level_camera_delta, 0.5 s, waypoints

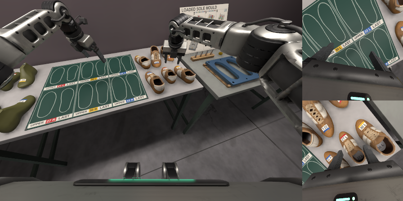R 124 331 545, 7 94 33, 98 -1 -20, 62. L -305 294 519, 13 96 26, 90 0 -44, 110. Base. Head 0 53. Camera 447, 0 80 61, 100 0 0

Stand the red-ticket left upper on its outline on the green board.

R490517510500445500525 L500500500
